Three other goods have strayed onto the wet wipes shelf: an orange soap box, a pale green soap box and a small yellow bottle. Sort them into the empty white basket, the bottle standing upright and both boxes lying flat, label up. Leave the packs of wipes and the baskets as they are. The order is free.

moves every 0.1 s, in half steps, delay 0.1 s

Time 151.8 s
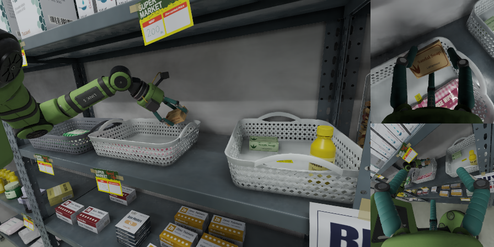C515 R515473274508522597599509490102e496504165 L493530418568561541571459443068e389519383

L619466447507498488500
L604472451
L594478454502498496500e607502523
L594482452500498500500e624534502
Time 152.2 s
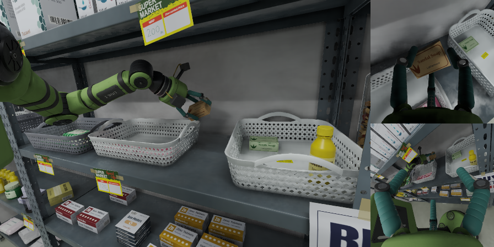C515 R515474274508522597599509490102e496504165 L513525409572553545569456442068e405513392

L599484444498498502500
L607490435496496508500
L614496425493496514500
L612510415489496520500e666510452
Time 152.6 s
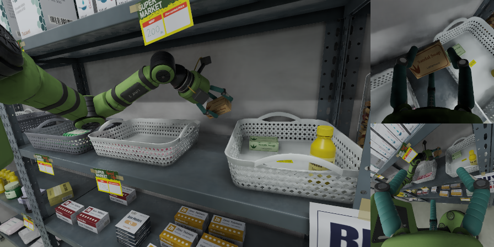C515 R515473274508522597599509490102e496504165 L529522401571555545570456444068e427520391

L606520409485496525500e654478457
L588536408481496531500e632454466
L570546413478496537500e613440471
L548558424476496541500e591442474
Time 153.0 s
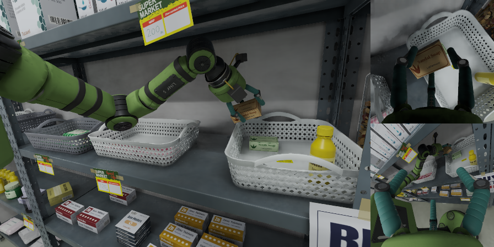C515 R515474274508522597599509490102e496504165 L547525386561567543577462449068e454519383

L529562433474496541500e575446475
L513568443474496541500e559458475
L500568448474496541500
L494572456474496539500
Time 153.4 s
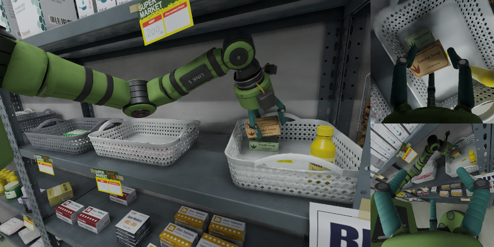C515 R515474274508522597599509490102e496504165 L554536374541585534586476456068e468510378

L492572460476496535500
L491568470483496527500
L493556480489498518500
L494540490494498510500
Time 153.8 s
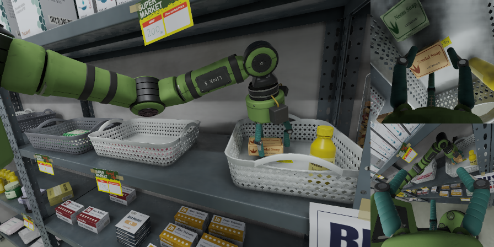C515 R515474274508522597599509490102e496504165 L553548367521595522591489460068e475509372

L496526496
L498514498
hold
hold
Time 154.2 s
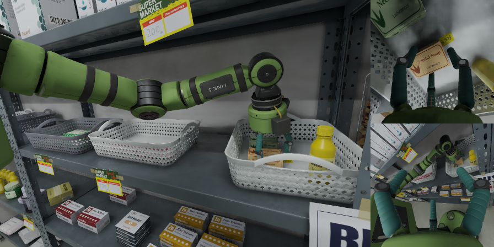C515 R515473274508522597599509490102e496504165 L552553366517597520592492461068e476511370

hold
hold
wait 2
L500502500500500500520
hold
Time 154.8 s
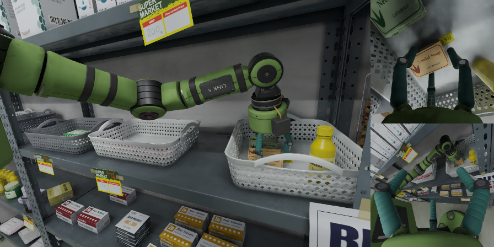C515 R515474274508522597599509490102e496504165 L552553365517597520592492461068e476511370

hold
hold
hold
hold
L494474494500500498500
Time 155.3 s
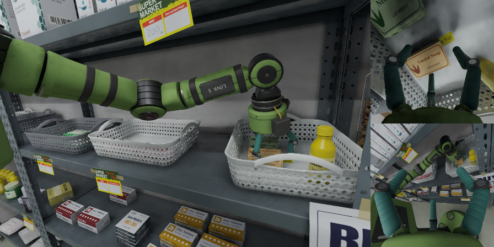C515 R515473274508522597599509490102e496504165 L552554365517597520592492461088e475511370

L491450488502500492500
L485438479507500478500
L483450477512500466500e458508538
L483468475514500459500e448510544
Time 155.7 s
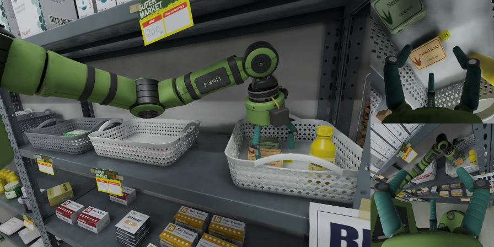C515 R515474274508522597599509490102e496504165 L551546363524595522591486461088e474510372

L485480479514500455500e446512542
L485482481514500455500
L485482481516500453500
L481474479516500453500
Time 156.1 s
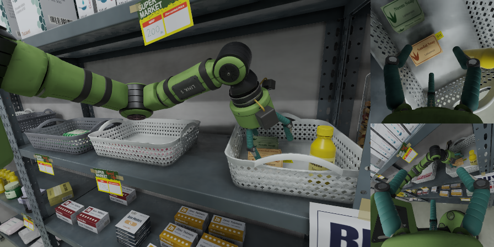C515 R515474274508522597599509490102e496504165 L548542360547583529585466459088e465512379

L477466477516500453500
L467450472514500457500
L459436468512502459500e473478527
L455432468510502466500e486444535
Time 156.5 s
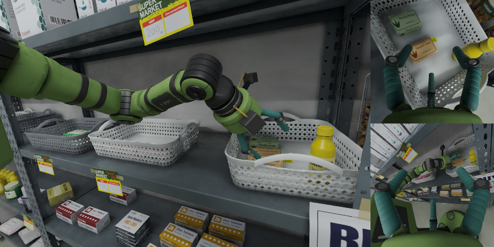C515 R515473274508522597599509490102e496504165 L543536356567565536573449455088e458516383

L459440472507502474500e496424538
L471462483503500486500e501442526
hold
hold
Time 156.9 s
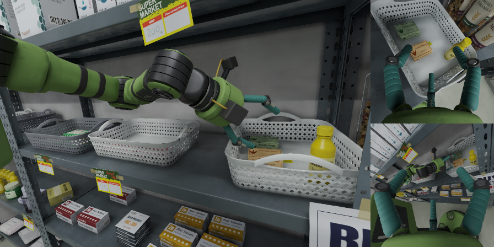C515 R515473274508522597599509490102e496504165 L537526351576552537564440453088e456506389

hold
hold
L500500500
hold
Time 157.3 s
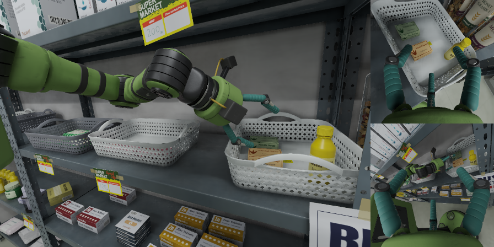C515 R515474274508522597599509490102e496504165 L537526352576553537565440453088e456506389

hold
hold
hold
hold
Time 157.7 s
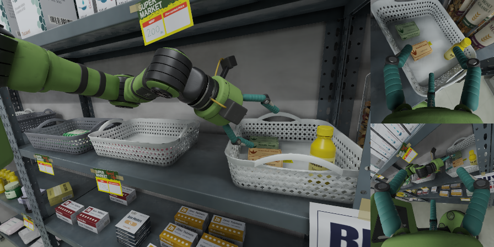C515 R515473274508522597599509490102e496504165 L537526352576553538565440453088e456506389

hold
hold
hold
hold
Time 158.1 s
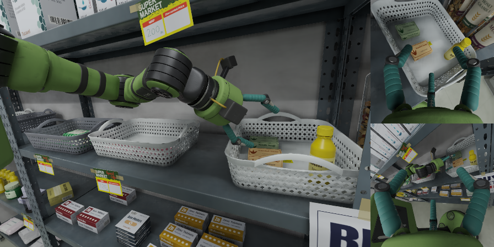C515 R515473274508522597599509490102e496504165 L537526352576553538565440453088e456505389

done
